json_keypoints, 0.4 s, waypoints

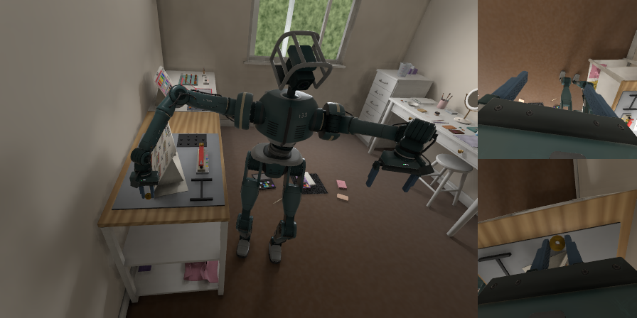R 422 -580 116, 4 0 -100, 28 -96 1, 29. L 479 328 400, 0 0 -100, 0 -100 0, 110. Base. Camera 1142 -125 906, -81 -7 -59, -13 99 7
{"right": {"points": [417.3, -580.1, 236.1, 415.1, -556.7, 116.0, 428.5, -603.6, 116.5]}, "left": {"points": [478.6, 327.6, 519.6, 478.5, 262.6, 399.6, 478.5, 392.6, 399.6]}, "base": [0.0, 0.0, 0.000]}

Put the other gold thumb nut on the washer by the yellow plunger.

{"right": {"points": [372.5, -480.0, 235.8, 358.6, -452.0, 118.1, 386.3, -482.1, 114.8]}, "left": {"points": [478.3, 327.5, 519.8, 478.3, 262.4, 399.8, 478.2, 392.4, 399.8]}, "base": [0.0, -0.2, 0.000]}
